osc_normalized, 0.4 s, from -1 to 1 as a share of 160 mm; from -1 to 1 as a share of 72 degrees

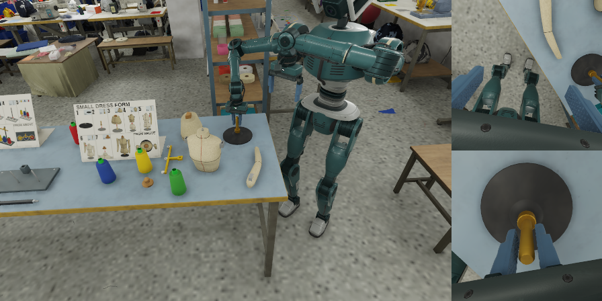R 339 -340 90, -1 0 -100, 47 -88 0, 23. L 416 -12 402, 0 0 -100, 0 -100 0, 110. Base. Camera 1244 503 906, -53 -56 -63, -69 72 -5

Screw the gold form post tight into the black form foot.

[0.000, 0.000, 0.000, 0.002, 0.001, 0.622, 0.58, 0.000, 0.000, 0.000, 0.000, 0.000, 0.000, -1.00, 0.000, 0.000, 0.000]
